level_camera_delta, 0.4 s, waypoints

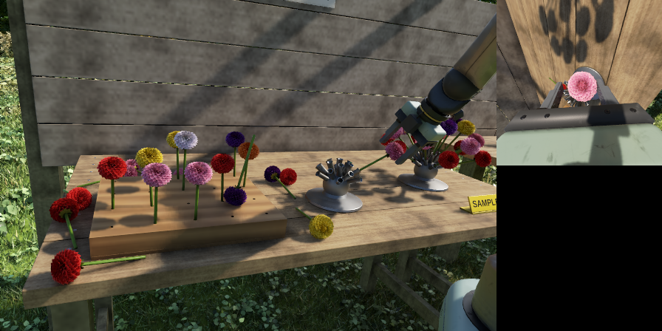R 398 190 831, -31 83 47, 39 56 -73, 63. Base. Camera 349, 2 30 95, 100 -8 0

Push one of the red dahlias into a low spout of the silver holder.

R502493496 B500500500
